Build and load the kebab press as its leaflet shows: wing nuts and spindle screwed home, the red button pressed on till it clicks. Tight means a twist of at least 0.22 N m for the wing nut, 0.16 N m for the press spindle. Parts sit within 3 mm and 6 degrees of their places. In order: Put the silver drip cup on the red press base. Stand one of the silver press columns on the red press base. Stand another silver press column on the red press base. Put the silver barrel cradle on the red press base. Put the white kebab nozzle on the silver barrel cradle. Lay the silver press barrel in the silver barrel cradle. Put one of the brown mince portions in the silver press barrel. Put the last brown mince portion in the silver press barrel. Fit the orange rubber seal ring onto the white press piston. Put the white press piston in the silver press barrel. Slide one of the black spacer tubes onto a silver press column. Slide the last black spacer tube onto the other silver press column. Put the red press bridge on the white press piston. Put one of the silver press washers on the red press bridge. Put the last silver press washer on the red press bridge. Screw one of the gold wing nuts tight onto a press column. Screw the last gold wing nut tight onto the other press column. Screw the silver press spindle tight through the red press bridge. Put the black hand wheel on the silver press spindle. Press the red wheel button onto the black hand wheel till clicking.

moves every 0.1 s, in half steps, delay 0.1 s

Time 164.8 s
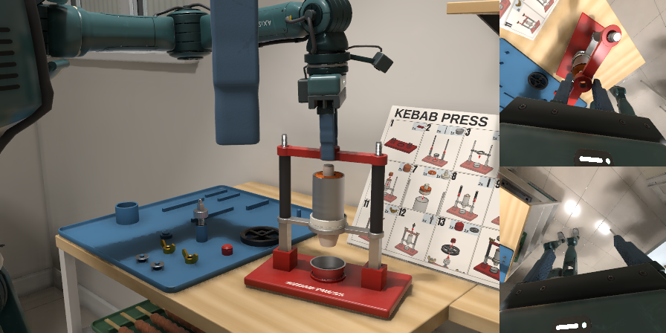C514 R497512334500600500503500400110e435457291 L530550471503600500476501403041e472501518

hold
hold
L500488500
L500470500
L497442500
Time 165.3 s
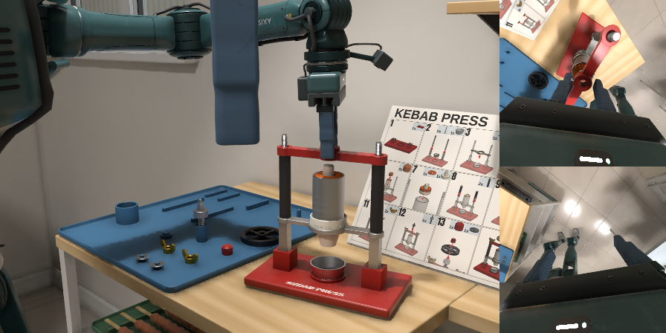C514 R497512334500600500503500400110e435457291 L530547471503600500476501403042e472499518

L493420502
L486418506501498501500
L475432512
L460462520500496500500
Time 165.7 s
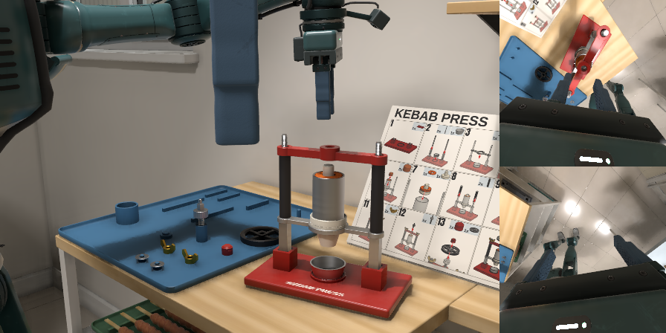C514 R497512333500600500503500400110e435457291 L528532471503600500476501403042e472494518

L448490526499494501500
L436526533500492503500
L426554538500490503503e441520554
L420570538500490503500e430520557
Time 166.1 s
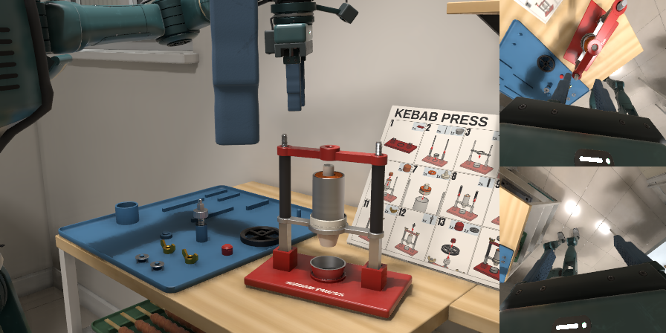C514 R497512333500600500503500400110e435457291 L516533478502600500481501402042e464494526

L419576539500490503500
L419580539500490503495
L422580539499490501500
L422580539499490501500
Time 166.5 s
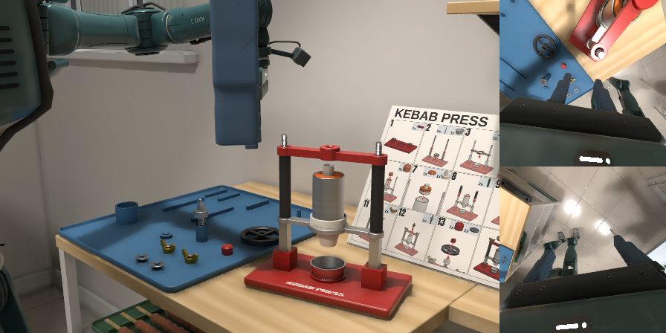C514 R497512334500600500503500400110e435457291 L498550486501600500489501401040e448499538

L419582536500490503500
L420582529500492503500
L420584524500494503500
L420586512500494503500
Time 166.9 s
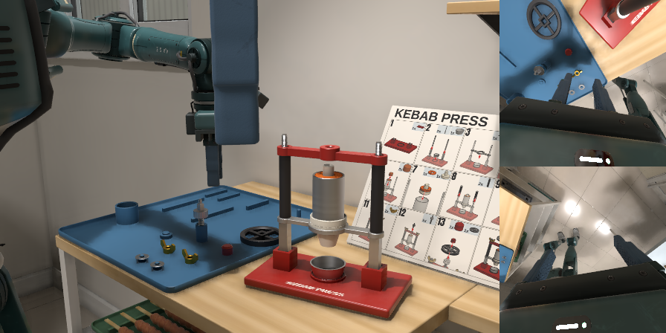C514 R497512334500600500503500400110e435457291 L480568493499600500496500400040e430502545

L422588501500494500500
L429584491
L434576485
L449562485
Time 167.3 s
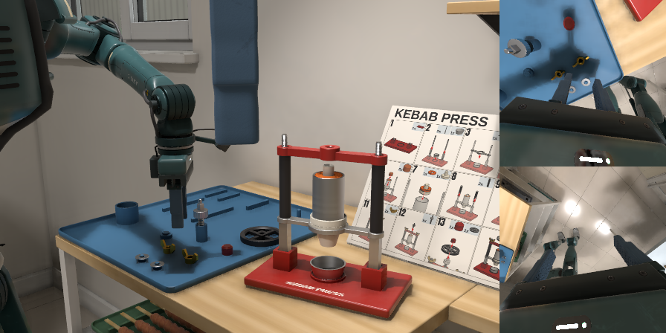C514 R497512334500600500503500400110e435457291 L463586493499600500499500400040e420503546

L461548483499500501500
L474532487
L483522492
L489514495
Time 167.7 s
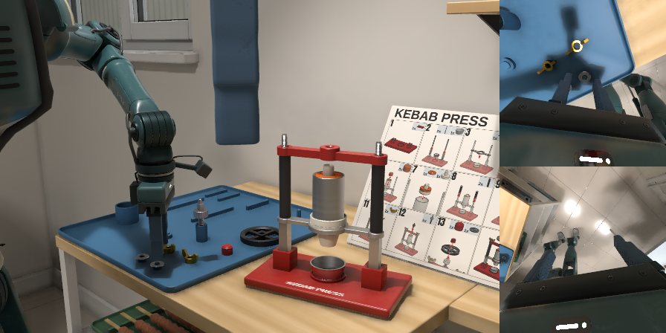C514 R497512334500600500503500400110e435457291 L455596490498600500499500400040e421506546

L494508497
L497504497
L497504500
hold
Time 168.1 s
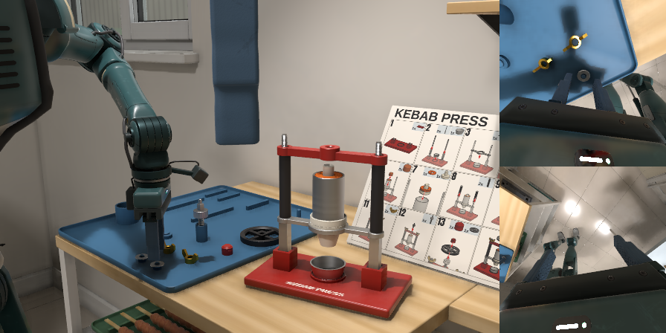C514 R497512334500600500503500400110e435457291 L454598489498600500499500400040e421507546

hold
hold
L500514497500498500500
L500526497
L500526497
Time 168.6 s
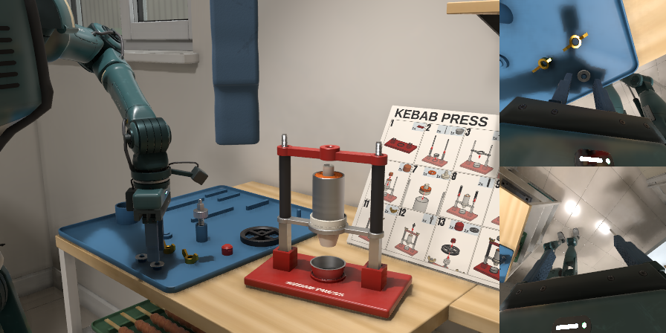C514 R497512333500600500503500400110e435457291 L454599489498600500500500400040e422507546

L500520500
L500512500
hold
hold
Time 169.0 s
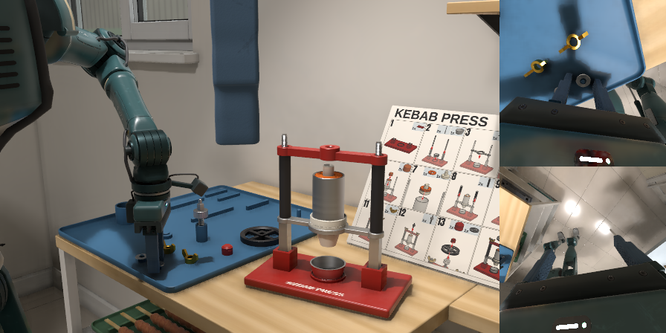C514 R497512334500600500503500400110e435457291 L454603489498600500500500400040e424510545

L500498500501500499475
hold
L500500500
hold
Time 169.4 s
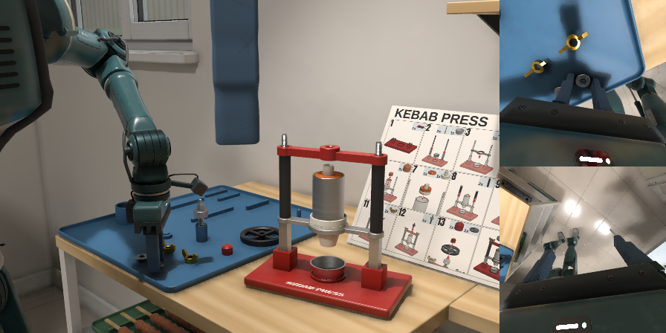C514 R497512334500600500503500400110e435457291 L454603489499600500500500400028e424510545

hold
hold
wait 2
L500486500
L503468503
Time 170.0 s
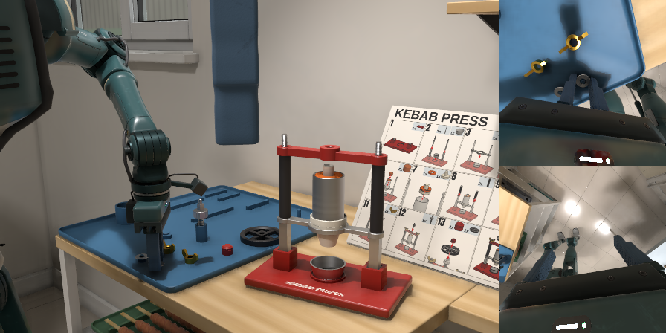C514 R497512334500600500503500400110e435457291 L454603489499600500500500400024e424510545

L516446509
L532430516
L550414520
L563404524
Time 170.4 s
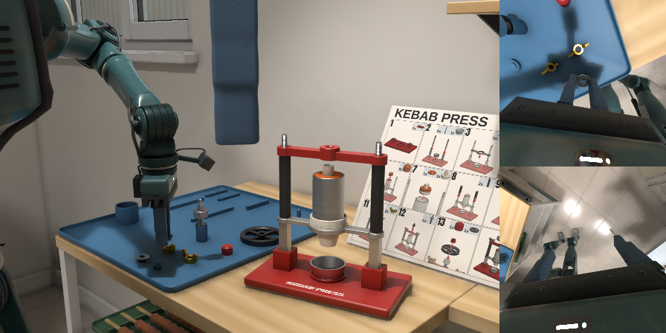C514 R497512334500600500503500400110e435457291 L459590491499600500500500400024e420505546

L570400519
L577400512
L582402503500498500500e549494494
L585404495e565490490
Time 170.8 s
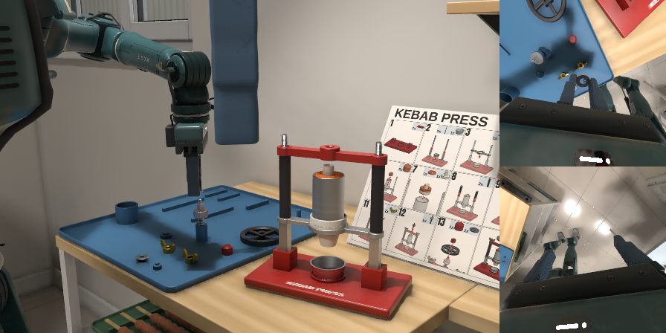C514 R497512334500600500503500400110e435457291 L475568495499600500500500400024e421501546

L587408483500498500500
L587414475
L590416466500498500500
L591420459500496500500
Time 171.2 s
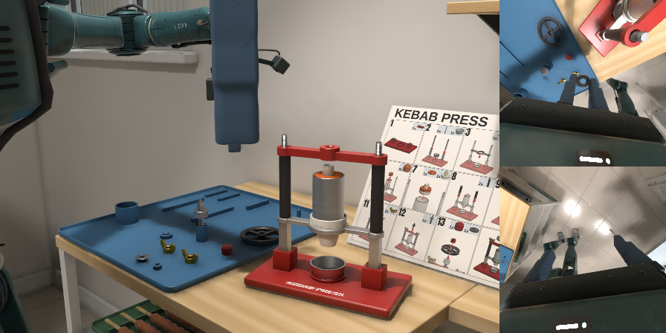C514 R497512334500600500503500400110e435457291 L494548491499600500501500400024e437499542

L592426452
L591430451501498499500
L591430451501496499500e587466431
L590430448e573442429
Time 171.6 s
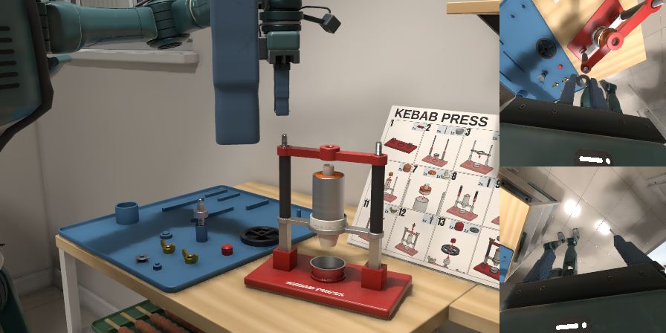C514 R497512334500600500503500400110e435457291 L514532480499600500504500400024e459495531

L592434446500498500500e570436417
L593444448500498497500e561440412
L588470451500496497500e551460414
L577498457
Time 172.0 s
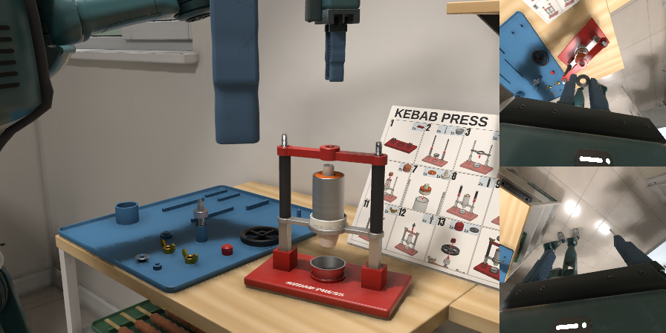C514 R497512333500600500503500400110e435456291 L534519469499600500506500400024e474483513

L561536467
L547566476
L531578485
L517576494501498499500
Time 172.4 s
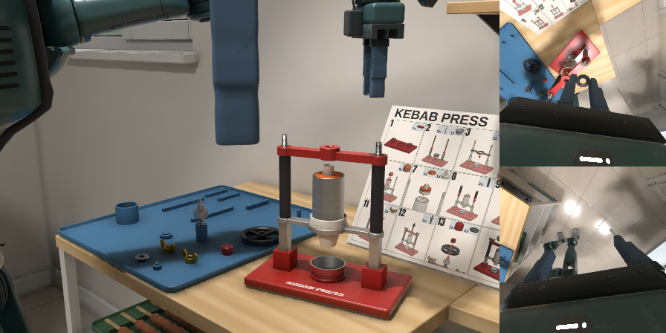C514 R497512333500600500503500400110e435457291 L547527462499600500507500400024e482483498

L507560498
L503540500
L500524500499500499500
L500516500
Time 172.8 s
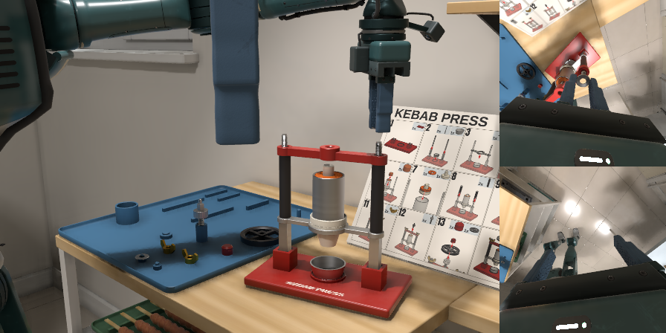C514 R497512334500600500503500400110e435457291 L548538461499600501508501400024e483489497

L500508500
L500506500
hold
L500502500
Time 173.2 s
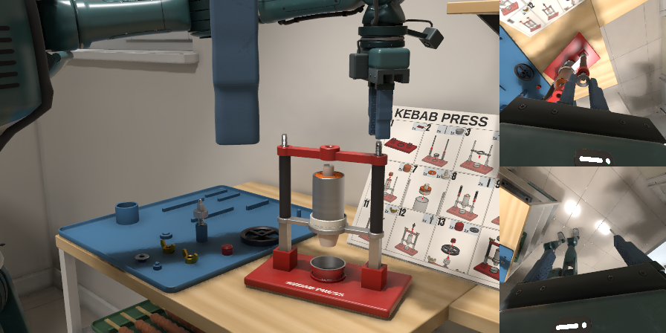C514 R497512333500600500503500400110e435457291 L548540461500600500508500400024e483491498

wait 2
L500502500
L499506499
L497510497
L497512497
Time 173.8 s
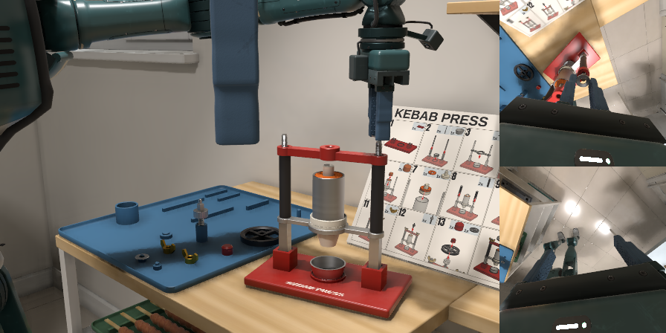C514 R497512334500600500503500400110e435457291 L548541461500600500508500400024e483491498

L497512500
L499512501
L501512501
L500510500
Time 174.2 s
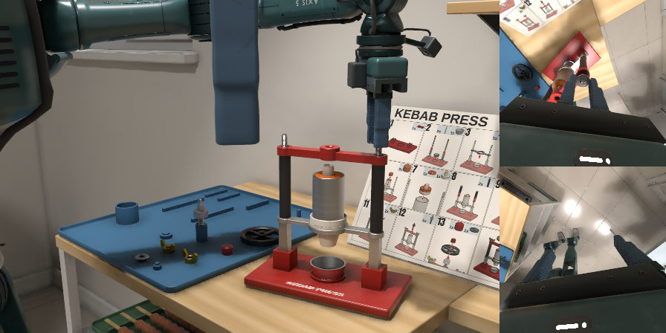C514 R497512334500600500503500400110e435457291 L547544461500600500508500400024e483492499

L500510500
L500512500
L500512500
L500508500
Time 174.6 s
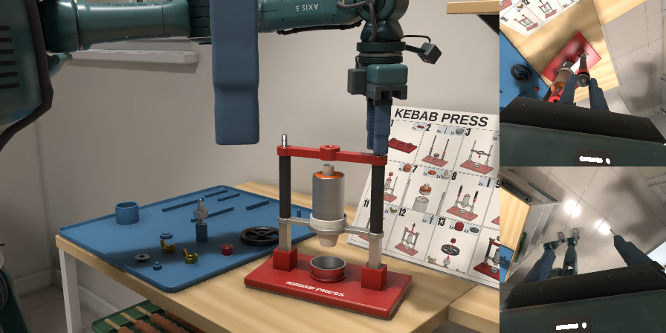C514 R497512334500600500503500400110e435457291 L547546461500600500508500400024e483493499

L500504500
hold
L500502500501500501500
hold
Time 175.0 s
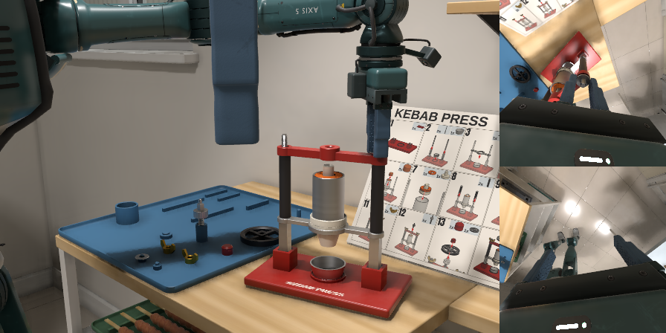C514 R497512333500600500503500400110e435457291 L547547461500600500508500400024e483494499

hold
L500502500500500500514
L500502500500500500510
hold
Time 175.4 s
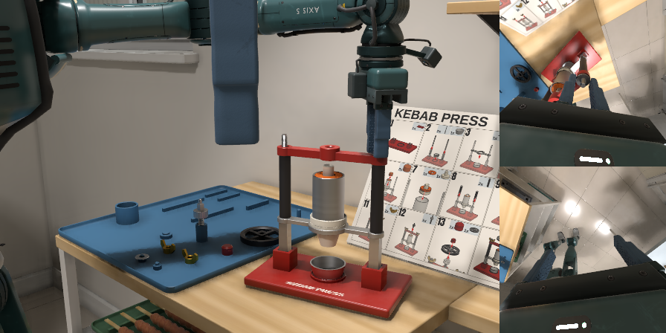C514 R497512334500600500503500400110e435457291 L547547461499600501508501400030e483494498

hold
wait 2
L501486501
L500466500
L499436499
